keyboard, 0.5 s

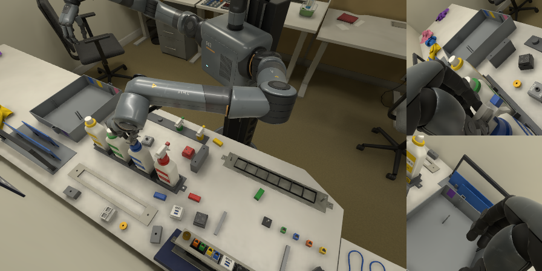R -587 474 943, 1 100 0, -40 1 -92, 37, tips 16 20 124, 26 73 125, 6 74 125, -13 40 67. L -251 544 415, -2 100 0, 79 2 -61, 10, tips 19 -33 124, 25 -62 125, 6 -58 124, -13 -41 61. Base. Camera 794, 0 79 61, 100 0 0

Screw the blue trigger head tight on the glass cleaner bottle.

L> r1 w1 e26 x10 thumb -2 -5 -2 index 0 4 -2 middle 0 1 0 ring 0 -1 -1
